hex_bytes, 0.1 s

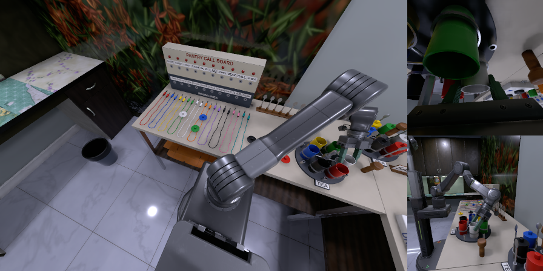R 707 622 279, -4 78 -63, 100 0 -7, 51. Base. Camera 699, 0 82 57, 100 0 0

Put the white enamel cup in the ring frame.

8008008008008008006BD800800800
